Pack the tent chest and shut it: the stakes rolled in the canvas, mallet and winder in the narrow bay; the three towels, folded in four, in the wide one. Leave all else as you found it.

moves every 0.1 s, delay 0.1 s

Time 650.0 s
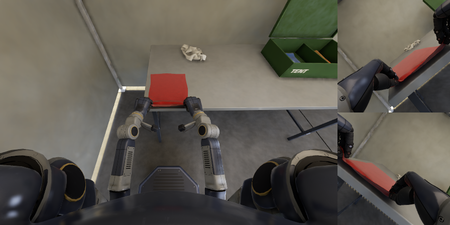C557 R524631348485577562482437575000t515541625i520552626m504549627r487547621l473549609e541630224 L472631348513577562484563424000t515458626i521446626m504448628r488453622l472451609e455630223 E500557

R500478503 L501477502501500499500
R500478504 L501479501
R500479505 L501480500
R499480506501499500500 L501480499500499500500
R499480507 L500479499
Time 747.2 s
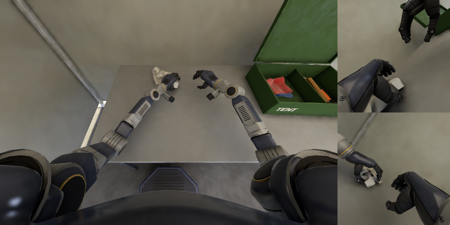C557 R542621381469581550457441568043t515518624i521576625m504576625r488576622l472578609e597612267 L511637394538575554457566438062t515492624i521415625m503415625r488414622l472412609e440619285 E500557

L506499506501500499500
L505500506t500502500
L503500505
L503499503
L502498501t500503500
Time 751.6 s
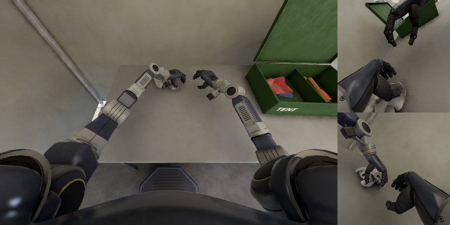C557 R542621380469581550457441568043t515518624i521576625m504576625r488576622l472578609e597612267 L517637394530594516417535456040t515480624i521426625m504425625r488425622l472423609e445595307 E500557

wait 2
L498500498499500501500t500498500i500501500r500502500l500501500
L498501498499500502500t500493499i500504499m500502499r500504500l500504500
L498501498499500502500t500499500i500501500m500501500
L498501498499500502500t500494500i500503500m500502500r500505500l500505500
L498501498499500502500t500500501m500502501r500503500
L497501498499500502500t500497500i500504500m500504500r500505500l500505500
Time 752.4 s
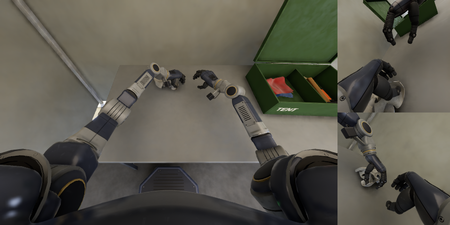C557 R542621380469581550457441568043t515518624i521576625m504576625r488576622l472578609e597612267 L516638393527595515416531455033t515475624i521429625m504427625r488430622l472428609e446594307 E500557

L497501498499500502500t500497500i500504500m500505500
L497500498t500496500i500504500m500505500r500505500l500505500
L498500497500500501500i500504500m500505500
L497500497500500501500t500497500i500504500m500505500r500505500l500505500
L497500498499500501500t499496500i500504500m500505500
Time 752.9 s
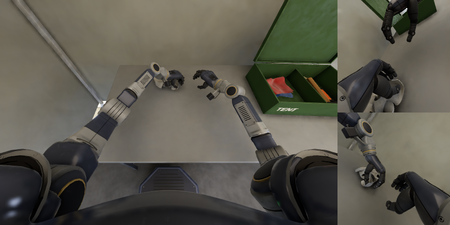C557 R542621380469581550457441568043t515518624i521576625m504576625r488576622l472578609e597612267 L515639393525596513415528455023t516472624i521434625m504433625r488436622l472434609e445594307 E500557

L497500498i500504500m500505500r500505500l500505500
L497500497t500496500i500505500m500505500
L497500497500500501500t500496500i500505500m500505500r500504500l500504500
L497500497t500496500i500505500m500505500
Lt500496500i500505500m500505500r500505500l501505500
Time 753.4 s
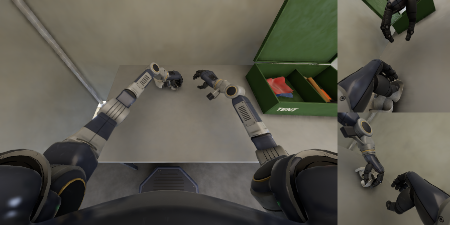C557 R542621380469581550457441568043t515518624i521576625m504576625r488576622l472578609e597612267 L514639392523597512415526455009t515466624i521441625m504441625r488442622l472441609e444594307 E500557

L498500498t500496500i500505500m500505500r500505500l501505500
L498499498t500496500i500505500m500505500r500505500l500505500
Lt500496500i500505500m500505500r500505500l500505500
Lt500495500i500505499m500505500r500505500l500505500
Lt500494500i500506499m500506500r500504500
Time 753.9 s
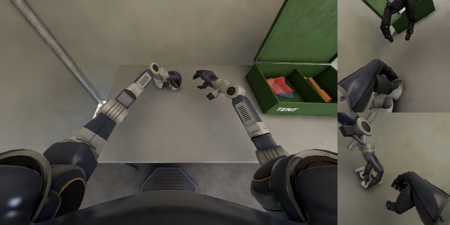C557 R542621380469581550457441568043t515518624i521576625m504576625r488576622l472578609e597612267 L513639392523597512415526455000t515462625i521447626m504448626r488449622l472447609e444594307 E500557

Lt500492499
Lt501489496i499506498m500504497l500501500
Lt501481493i498511496m500507496
Lt502474490i498515494m500509495
L499499498t502475490
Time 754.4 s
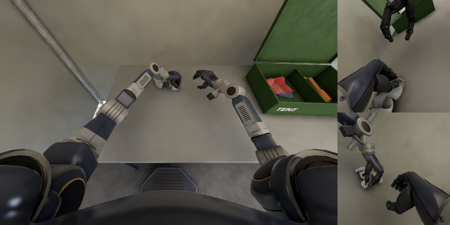C557 R542621380469581550457441568043t515518624i521576625m504576625r488576622l472578609e597612267 L513640392523597512415526455000t515461625i521449626m504450627r488453622l472451609e444594307 E500557

hold
Lm502508496
hold
hold
hold
R502499496 L497494498501498499500
